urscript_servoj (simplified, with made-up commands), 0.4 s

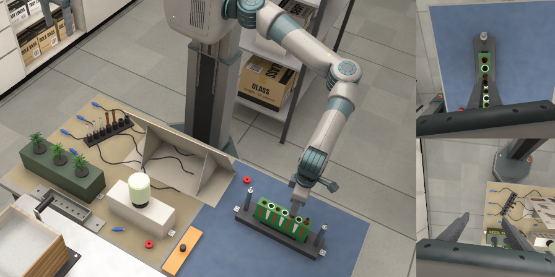R joints 113 59 -92 117 -71 101 -120, 495 -322 439, 0 0 -100, 0 100 0, 90. L joints 72 78 -85 75 90 -77 -84, 514 705 163, 0 0 -100, 99 16 0, 12. Torso joints 815. Base. Camera 1415 825 1414, -59 -31 -74, -54 84 7
right: servoj([1.9717, 1.0339, -1.5970, 2.0455, -1.2397, 1.7581, -2.1011])
right: rq_move(76)
left: servoj([1.2638, 1.3689, -1.4824, 1.3138, 1.5648, -1.3444, -1.4709])
left: rq_move(232)
set_torso([0.815])
set_base([0.000, 0.000, 0.0000])

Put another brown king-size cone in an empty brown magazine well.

left: servoj([1.2213, 1.3575, -1.4904, 1.2979, 1.5688, -1.2900, -1.4756])
left: rq_move(236)
set_base([0.000, 0.000, 0.0002])
